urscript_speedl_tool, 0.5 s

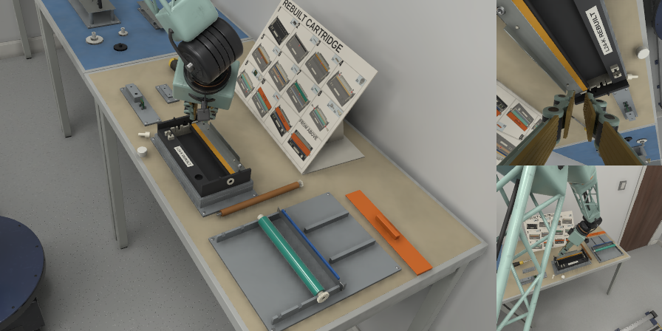R -54 706 978, -8 81 58, -99 -13 6, 18. Base. Camera 818, 6 66 75, 100 -8 0

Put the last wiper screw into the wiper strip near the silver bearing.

speedl(in_tool([-0.075, 0.065, 0.083, -0.05, 0.92, -0.63]), a=5)
rq_move(229)
set_base([0.000, 0.000, 0.000])
